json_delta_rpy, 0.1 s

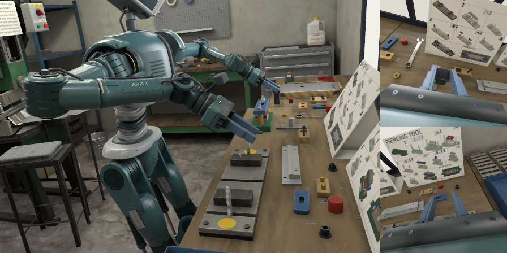R 469 -332 223, 81 1 -59, 1 -100 -1, 38. L 487 322 185, 82 0 -57, 0 -100 0, 33. Base. Camera 579 -1086 502, -32 90 -31, 95 29 -12

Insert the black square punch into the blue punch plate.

{"left": {"position": {"x": -16.3, "y": 14.7, "z": 7.3}, "rotation": {"roll": 0.0, "pitch": -0.4, "yaw": -0.5}, "grip": 0.00}}
